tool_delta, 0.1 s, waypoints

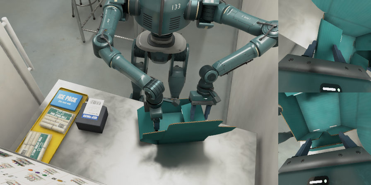R 63 897 529, 7 100 1, 8 0 -100, 91. L 260 911 541, -8 90 -44, -99 -12 -6, 53. Base. Camera 1005, -1 80 60, 100 1 0

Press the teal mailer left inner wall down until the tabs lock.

R500501508500500500501 L499499501500500500499 B500500500
